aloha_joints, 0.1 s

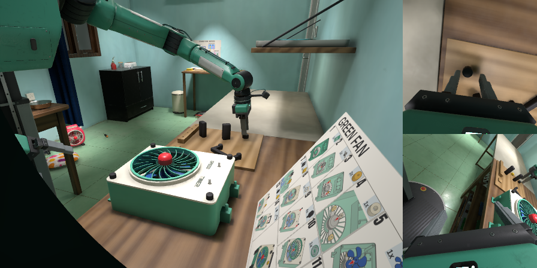R joints -21 6 -17 126 -126 91 -121, 268 -3 863, -13 81 -57, 60 52 61, 110. L joints 33 69 -54 76 71 -62 21, 530 640 812, 11 8 -99, 27 -96 -5, 44. Torso joints 730. Base. Camera 894 -204 1153, -53 76 -37, 82 57 -1
[0.579, 1.211, -0.950, 1.321, 1.246, -1.077, 0.365, 0.40, -0.359, 0.102, -0.298, 2.192, -2.201, 1.592, -2.117, 1.00, 0.730, 0.000, 0.000, 0.000]

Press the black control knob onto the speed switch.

[0.575, 1.208, -0.948, 1.304, 1.243, -1.063, 0.359, 0.40, -0.359, 0.103, -0.298, 2.192, -2.201, 1.592, -2.117, 1.00, 0.730, 0.000, 0.000, 0.000]
